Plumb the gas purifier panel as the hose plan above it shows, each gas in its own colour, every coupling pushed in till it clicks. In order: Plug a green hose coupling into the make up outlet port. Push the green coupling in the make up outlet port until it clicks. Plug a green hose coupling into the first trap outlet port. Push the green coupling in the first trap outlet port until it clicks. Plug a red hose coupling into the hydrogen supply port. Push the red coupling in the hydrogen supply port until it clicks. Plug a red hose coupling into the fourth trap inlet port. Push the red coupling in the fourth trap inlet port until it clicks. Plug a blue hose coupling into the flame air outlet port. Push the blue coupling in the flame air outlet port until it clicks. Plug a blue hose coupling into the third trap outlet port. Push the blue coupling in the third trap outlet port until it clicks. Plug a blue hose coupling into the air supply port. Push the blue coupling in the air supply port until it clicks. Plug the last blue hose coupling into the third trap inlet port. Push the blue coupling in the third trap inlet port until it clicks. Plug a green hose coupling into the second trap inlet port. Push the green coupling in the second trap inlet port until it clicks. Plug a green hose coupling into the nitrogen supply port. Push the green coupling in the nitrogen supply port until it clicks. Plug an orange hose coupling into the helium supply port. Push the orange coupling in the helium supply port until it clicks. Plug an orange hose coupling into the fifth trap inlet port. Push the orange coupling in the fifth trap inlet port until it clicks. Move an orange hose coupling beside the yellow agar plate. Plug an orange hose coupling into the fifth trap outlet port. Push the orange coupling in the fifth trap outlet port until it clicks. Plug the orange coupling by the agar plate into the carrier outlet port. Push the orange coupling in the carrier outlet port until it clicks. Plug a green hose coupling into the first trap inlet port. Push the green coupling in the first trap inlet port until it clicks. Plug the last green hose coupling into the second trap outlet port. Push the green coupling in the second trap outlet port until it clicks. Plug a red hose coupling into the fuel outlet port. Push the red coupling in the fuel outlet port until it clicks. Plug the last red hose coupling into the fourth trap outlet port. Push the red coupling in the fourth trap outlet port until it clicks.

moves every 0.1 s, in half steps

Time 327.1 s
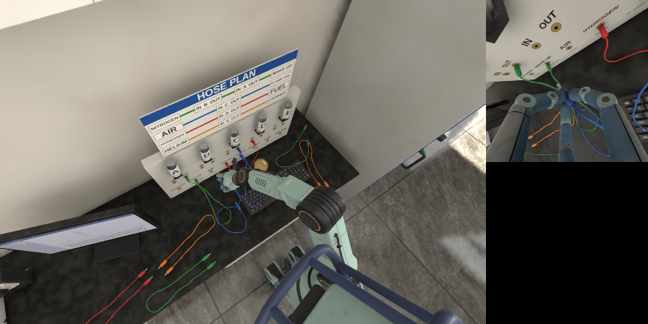C562 R475758360450582529572557461010t500488644i513505643m488505643e554649294

R470568532508538506500
R470564532508536510500
R470560534510536510500
R470560536512536512500
R470560534512534514500
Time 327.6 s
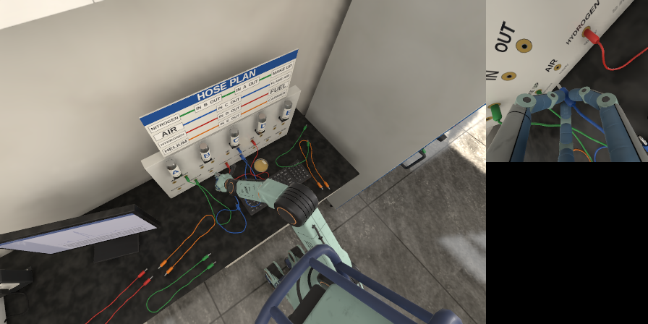C562 R468775370457575551551566445010t500488644i513505643m488505643e541661301

R470554532512528514500
R474544528510524510500
R480528520506516508500
R488518512504510506500m516498491
R494510506504506504500
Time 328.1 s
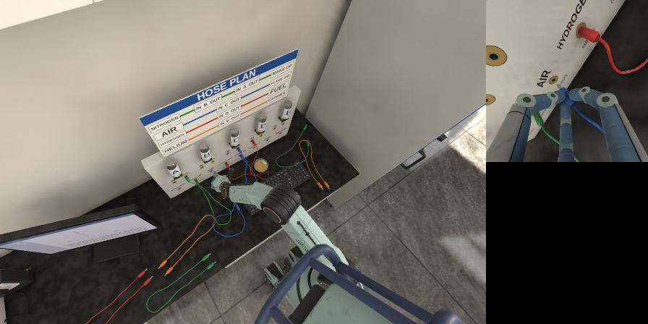C562 R464784376461568562536573442010t500488644i513505643m488505643e532673305

R496504504
Rm516498492
hold
hold
hold
hold
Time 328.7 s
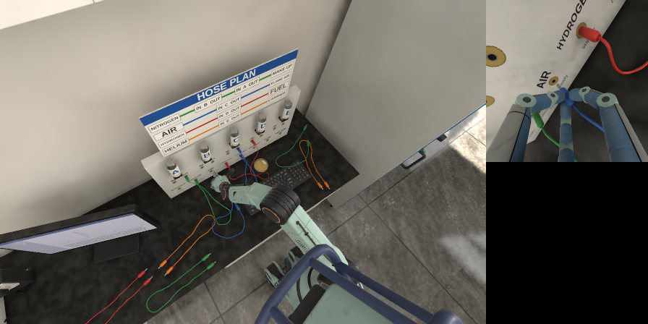C562 R463784377461567563536574443010t500488644i513505643m488505643e531674305

R496502504504500502500t500502499i483497491m518497490
R490504508506500504500t500503498i482496490m519497489
R490504510t500504498
R492502510t500503499i481496490
R496500508t500502500
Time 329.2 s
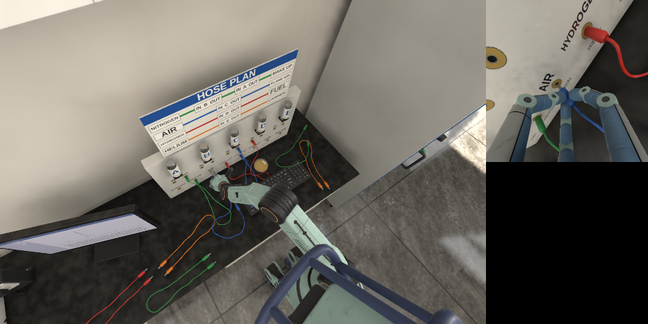C562 R461785379460565564534576445008t500490643i513505643m488505643e530676306

R496500506t500501500
hold
R498500504
Rm519497489
Ri481496489
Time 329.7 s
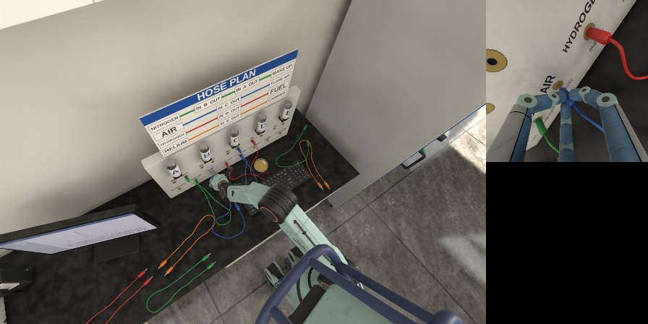C562 R461785380460565564534576445008t500490643i513505643m488505643e530677306

hold
hold
R498500502
R496500504
R496502508
R494502510m520497489
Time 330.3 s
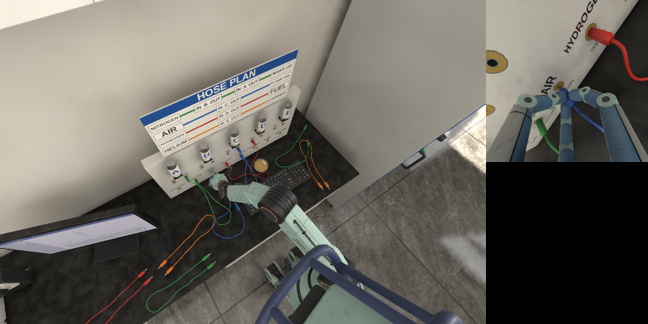C562 R460785380460565564534576445008t500490643i513505643m488505643e529677307

R492502512i480496489
R492502512i481496490
R494502510
Ri481496490m519496489
R498502506t500499501
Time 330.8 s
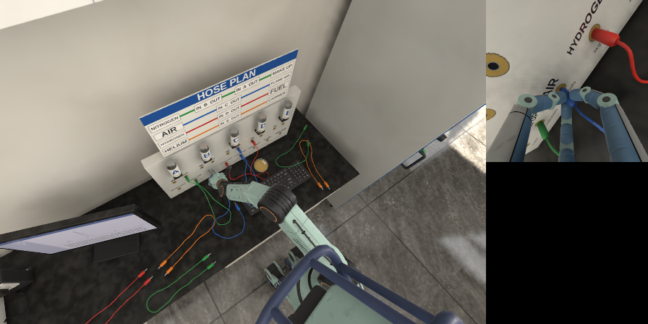C562 R459785382460565564534576445008t500490643i513506643m488506643e529678307

hold
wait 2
R498502504i490498496m510498496
R500502500i499500500m501500500
R502502498t500499500i501501500m499501500
R504502494
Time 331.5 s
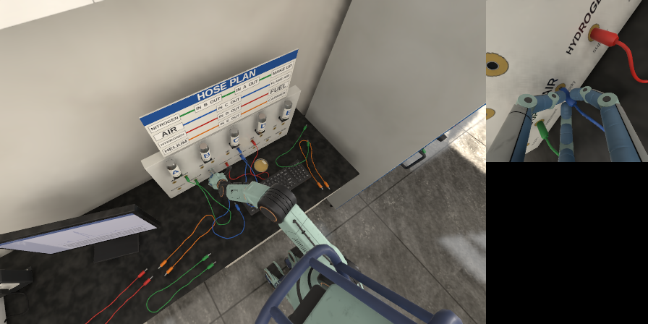C562 R460785381460565564534576445011t500489643i515506644m487506644e529678307

R512498480
R520494468
R514494476t500497500i499500500
Rt500494502i501501502m498501502
Rt500493502i502502502m497502502
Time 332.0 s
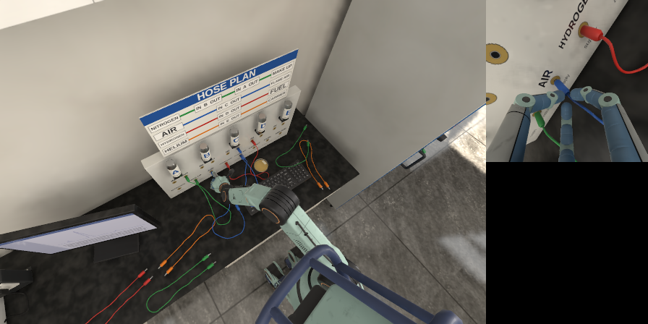C562 R463784376460565564534576445014t500486644i514507644m487507643e530675305

Rt500499503i499501502m499502503
Rt500501502m501500502
Ri497499501
Rt500505500i497498500m503498500
Rt500505500i496498500m504498500
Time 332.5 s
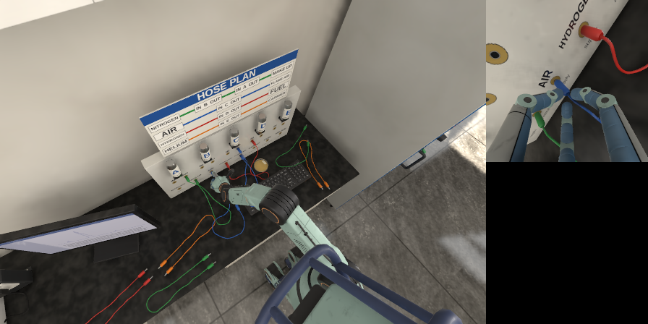C562 R463784376460565564534576445015t500485647i514508646m486508646e530675305

Rt500505500i496498500m504498500
Rt500505500i496498500m504498500
Rt500505500i496498500m504498500
Rt500505500i496498500m504498500
Rt500505500i496498500m504498500
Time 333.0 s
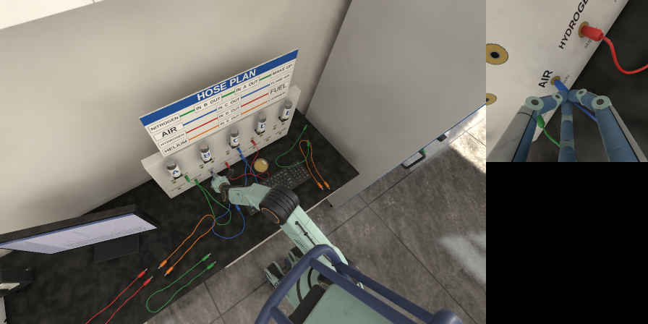C562 R463784377460565564534576445002t500493647i508505647m492505647e530675305

Rt500506500i495497500m505497500
Rt500506499i494496499m505496499
R500500502t500501499i493495499m506495499
R494498510t500501498i492495498m507495498
R490494516t500509496i491494495m508494495
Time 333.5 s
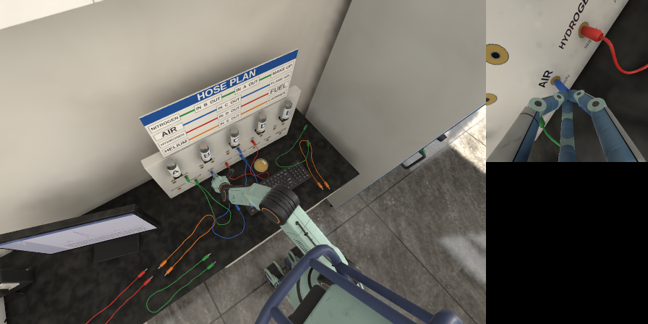C562 R463784376460565564534576445000t500494649i507505649m493505649e530675305

R488494520t500513495i489493492m511493493
R486492522t500511495m510493493
R484494526502500502500t500509496
R484494528
R484496526
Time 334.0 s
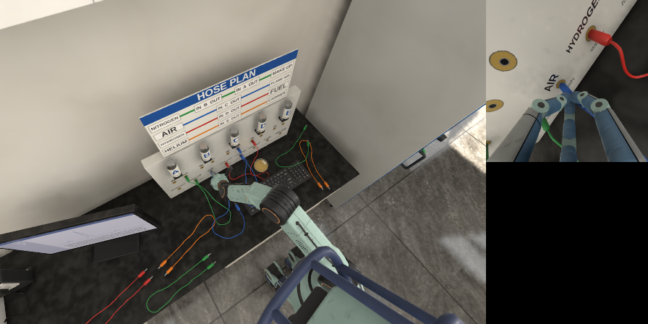C562 R461782379460566564535575444000t500499647i507510649m493509649e530675306

R486500522
hold
hold
hold
hold
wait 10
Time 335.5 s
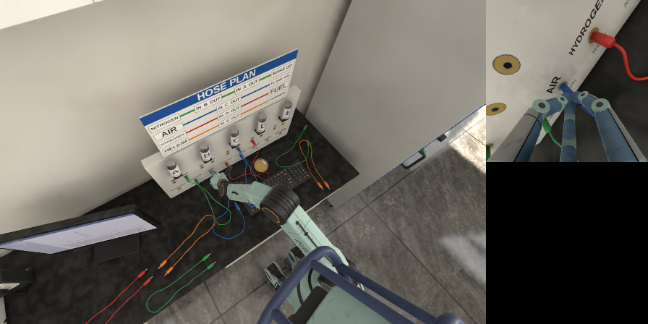C562 R461782380460566563535575444001t500500647i507511649m493510649e530675306

hold
hold
hold
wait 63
R496500506i487488493m512489493
R502498494t500501498i491491494m508492494
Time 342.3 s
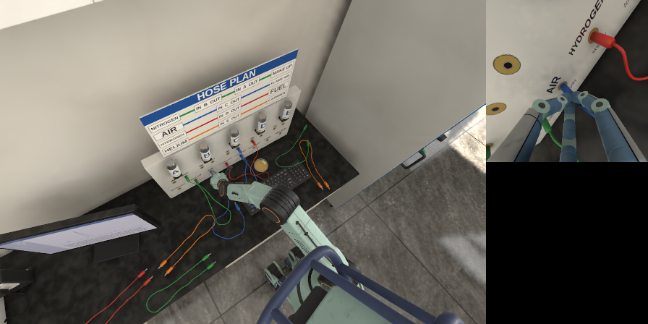C562 R461782380460566564535575444001t500500647i507511649m493510649e531675306

R508492484t500489500i501497497m498497497
R514484476t500481500i510502497m489502498
R518478472t500482500i513503499m488504499
R516476474
R514470480
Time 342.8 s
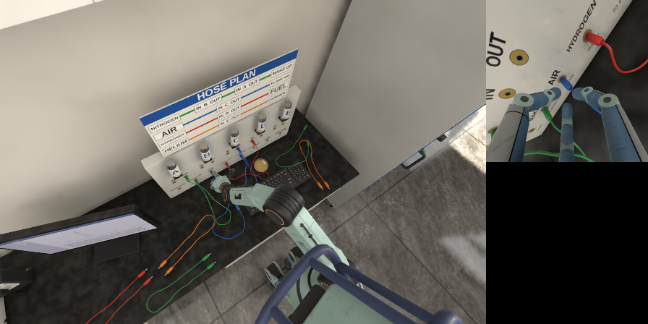C562 R464778374459565565534576445021t500481647i515510646m484509646e533669302

R510468484i502501500
R506480490
hold
R500500502
hold
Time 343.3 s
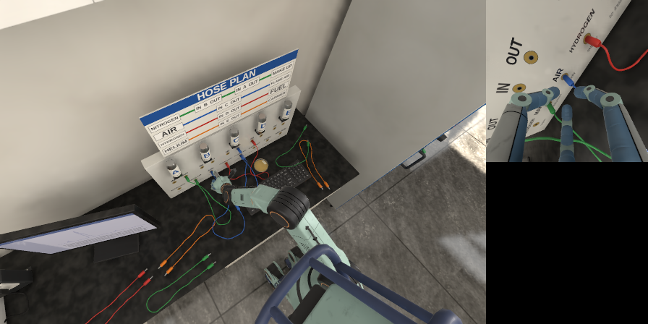C562 R466773372459565565534576445028t500478647i519511647m481511647e535665300

R500496500
R504478494
R508458488
R512440482
R514432476
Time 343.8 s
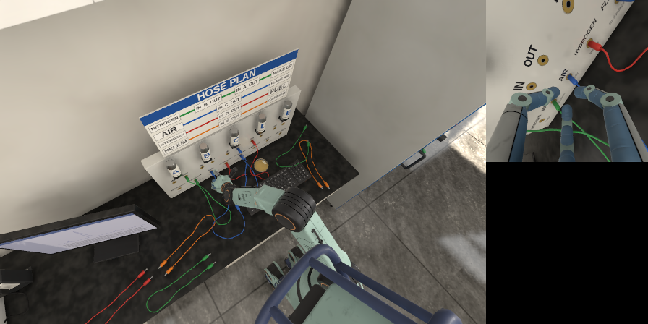C562 R467765369459565565534576445028t500478647i519511647m481511647e539659296

R518436470
R520444470
R518458472
R514472476
R508486488
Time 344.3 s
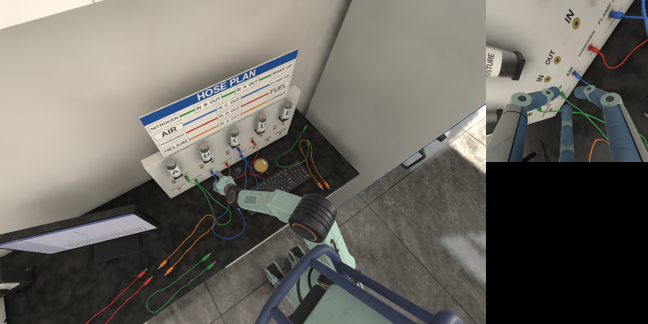C562 R472751361459565565534576445028t500478647i519511647m481511647e548649288

hold
hold
R500500500
hold
B500497500
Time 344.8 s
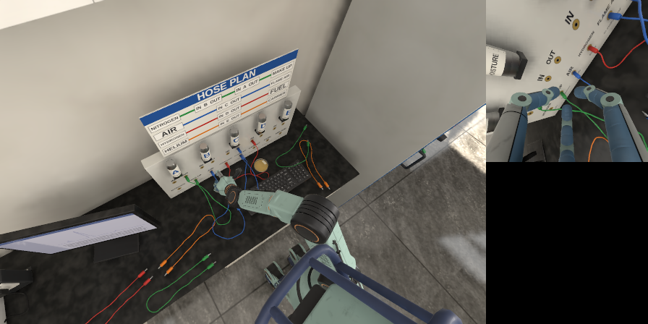C562 R472751361459565565534576445028t500478647i519511647m481511647e549648287

B500491500
B500484500
B500478499
B500473499
B500469500
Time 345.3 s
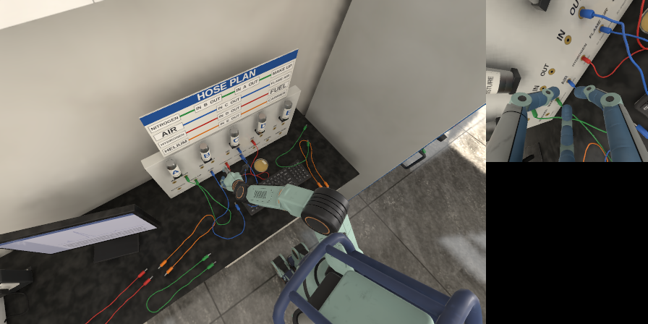C562 R482751367460565565534576445028t500478647i519511647m481511647e557648292

B500467500
B500466499
B500467499
B500469499
B500472500
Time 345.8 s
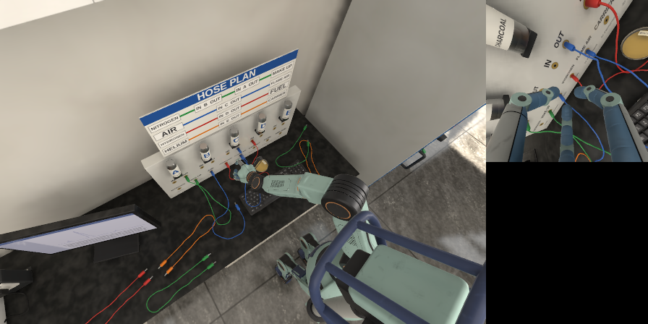C562 R498751377460565565534576445028t500478647i519511647m481511647e572648302

B500475500
B500481500
B500487499
B500493499
hold
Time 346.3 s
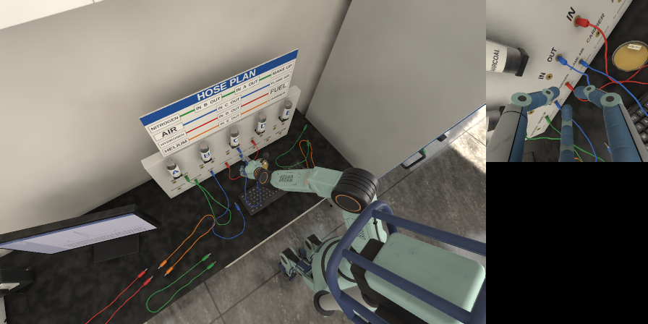C562 R504750382460565565534576445028t500478647i519511647m481511647e580648307

hold
hold
hold
hold
R508486480500502500500
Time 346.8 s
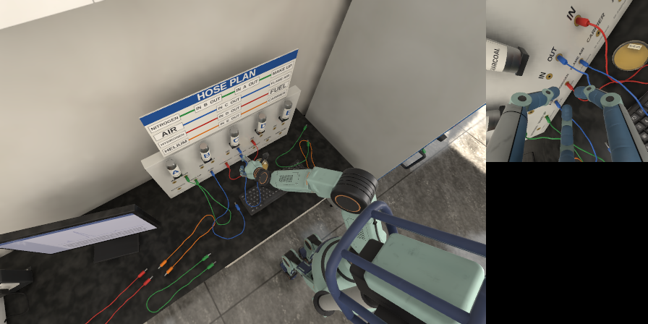C562 R504750381460565565534576445028t500478647i519511647m481511647e580648307

R514476454500506500500
R516484424500510500500
R510504402500514500500
R500526398500516498500
R492544400500514498500
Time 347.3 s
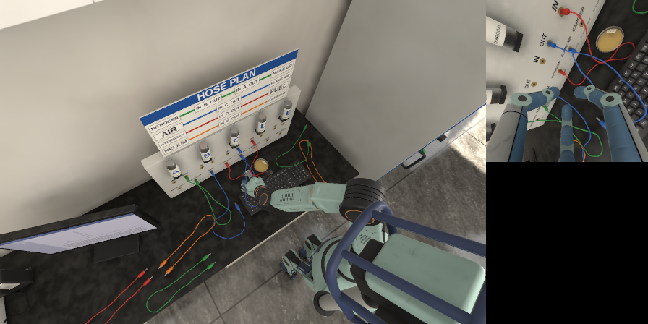C562 R507751358467565569527576441028t500478647i519511647m481511647e582644298

R488556404500514500500
R488564410500514500500
R486570418500512500500
R484578422500512500500
R482586432498512500500
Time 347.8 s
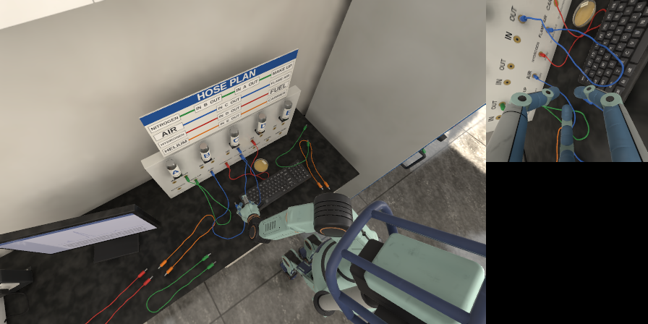C562 R503770335476564573520577439028t500478647i519511647m481511647e564653291

R484590444498512498500
R486586464500510498500
R490576482500508500500
R496556496
R498534502
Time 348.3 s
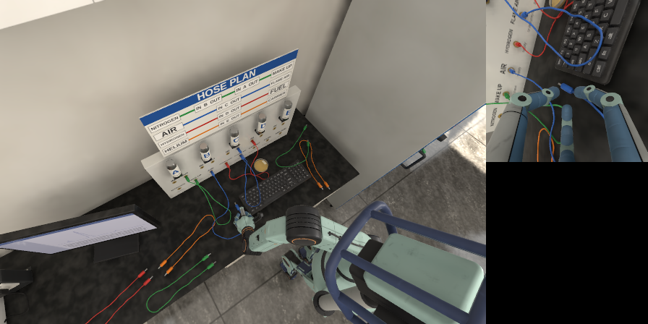C562 R500790328482565574515576437028t500478647i519511647m481511647e547669287

R498516502
R500508500
hold
hold
hold
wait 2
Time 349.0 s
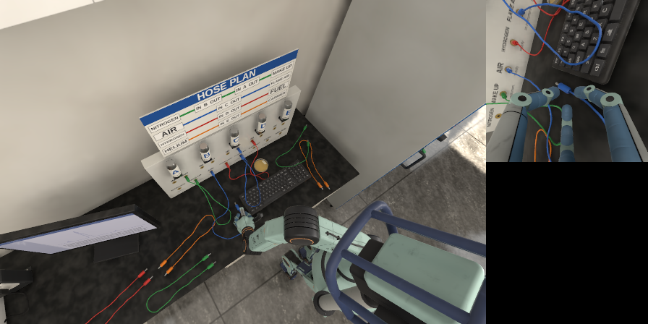C562 R500791328482565574516576437028t500478647i519511647m481511647e545671287

R488508516
R478516532
R474518538
R476516534
R486518520
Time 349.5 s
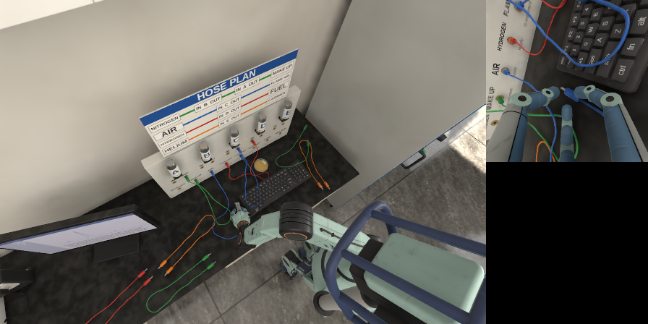C562 R495795336482565574516576437028t500478647i519511647m481511647e543676292

R496520506
R500518500
R500516500t500501500i499500500m501500500
R500510500t500505498i495497498m505497498
R500510502t500508497i491496496m509497496
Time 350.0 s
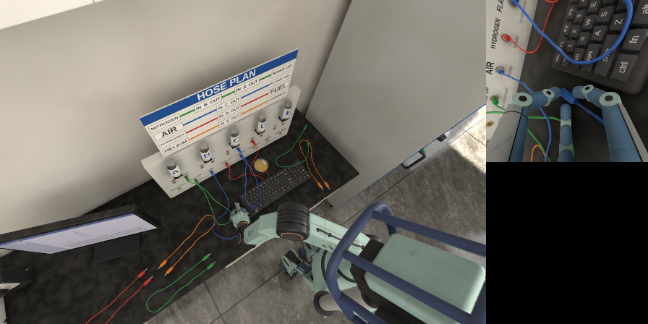C562 R495799336482565574516576437021t500481646i517507645m483507645e541679292

R500510502t500510495i487495494m513495494
Rt500508496i489496495m511496495
R500506500t500505498
R500506500i490498496
R500506500
R500508500
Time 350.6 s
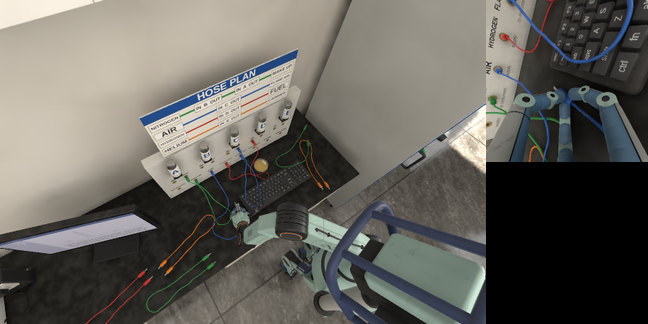C562 R495800336482564574515576437010t500488643i513503643m487503643e540680292

Ri490500497m509500497
R500506502
R500500502
R500490502
R500478502i490500496m510500496
R500466500i490498495
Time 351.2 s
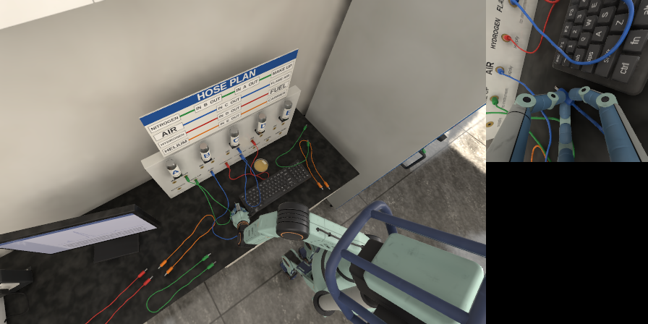C562 R495798337482565574516576437010t500489643i513505644m487504644e542678292

R500460500
R500462500t500501500
R500476500m511499495
R500490500
hold
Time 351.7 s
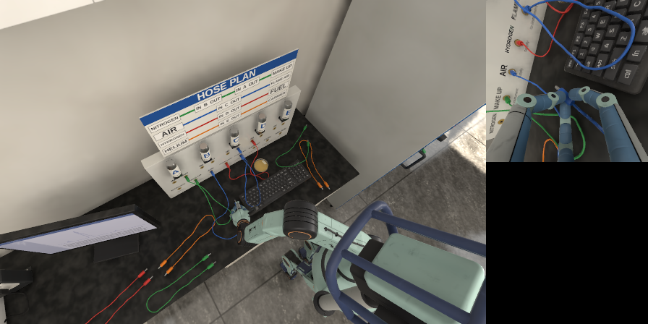C562 R495790337482565574516576437009t500489643i513505644m487504644e545672292

hold
hold
R500476502t500502499i488497494m513498494
R500452508500498498500i487496493
R502432522502496496500m514498493
R504422540506494492500
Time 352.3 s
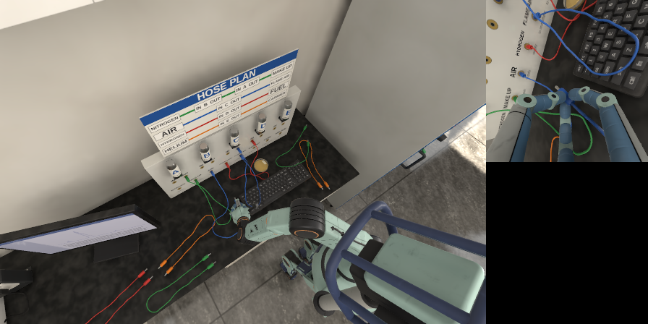C562 R495781339482565574518576438009t500490643i513504644m487504644e551666292

R504424558506492492500
R504432570506492492500
R502446578506492492500
R500456584506492492500i487497494
R498462590506494492500
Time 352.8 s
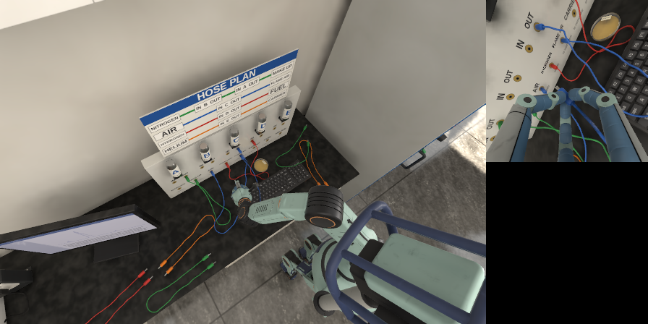C562 R496764358481562576528578444009t500490643i513504644m487504644e561658299

R496470592506494492500
R488480594506492492500
R482492592506492494500
R478502582504494496500m515498493
R478506566504496496500
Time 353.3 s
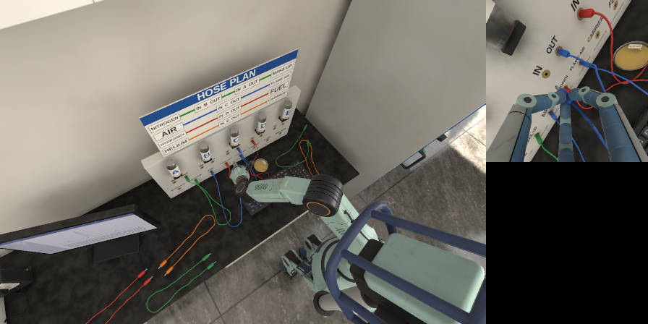C562 R492759383480560578537578449009t500490643i513504644m487504644e562662309

R480508544
R486508524502498500500i487497493
R492504512m515499493
R496504506
hold
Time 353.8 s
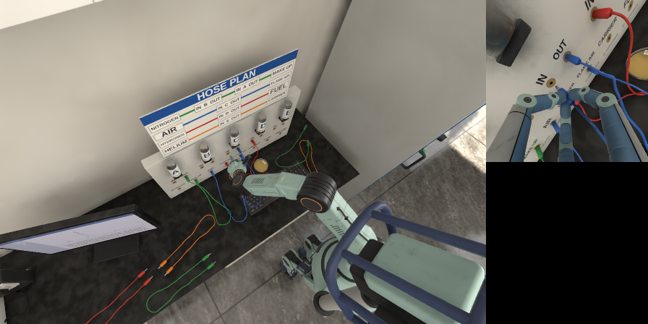C562 R489761390480559578539578451009t500490643i513504644m487504644e560666312

hold
hold
hold
hold
hold
R500496504490496494500t500503498i484496491m518497490
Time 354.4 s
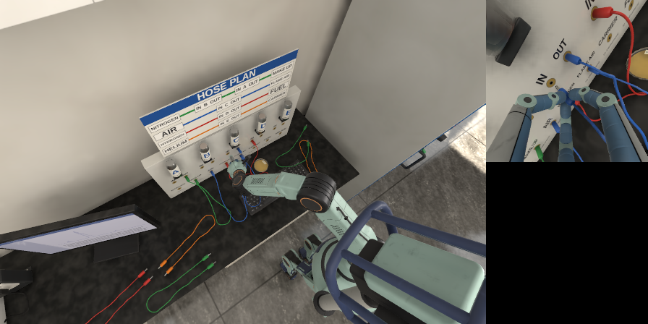C562 R489761390480559578539578451009t500490643i513504644m487504644e560666312

R498492508480490486500i483496491
R498490510476488484500
R496492508478490488500
R494494508486494494500i483496490m519496489
R494498508
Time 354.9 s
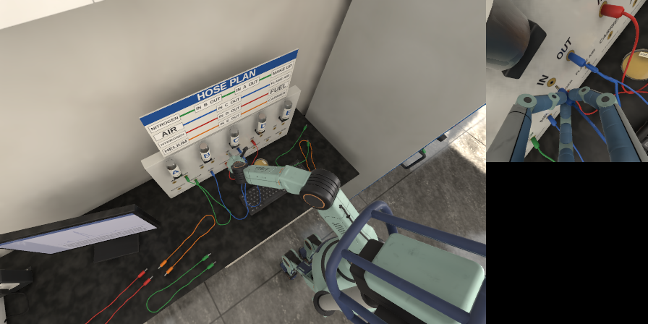C562 R488759392481574565550564442008t500491642i513504644m488504644e562665315

R494502508t500502500
R494500508
R496500508
R498500506i483496491m519497490
R498500506
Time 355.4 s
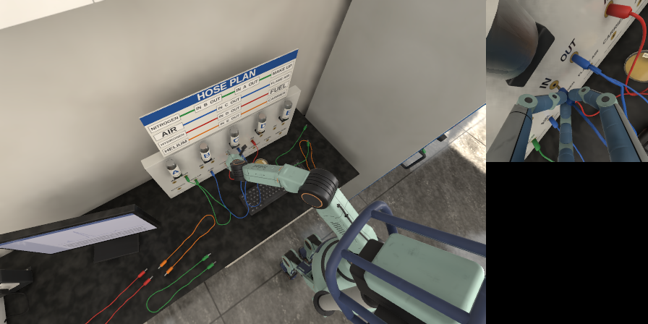C562 R487760394481574564551564442007t500491642i512504643m488504643e561667316

R498500504
R498500502i482496491
hold
hold
R500500502
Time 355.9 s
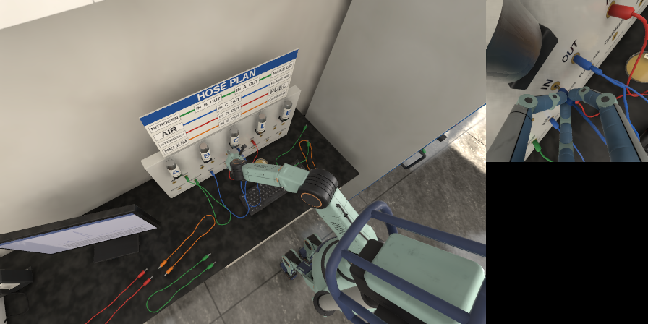C562 R486760395481574564551564442007t500491642i513504644m488504643e561667316

R498500504
R496500506i482497490m519498489
R494502510t500501499
R492504514
R492504514i481496490m518496490
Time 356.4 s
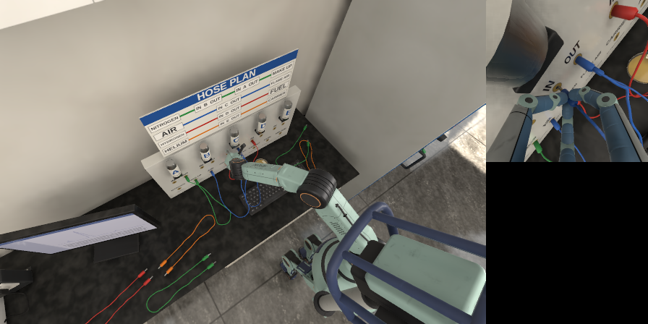C562 R486760396481574564551563442007t500492641i513504643m490508643e561668317

R494504512t500503498i485494492m513491493
Rm512490493
hold
hold
hold
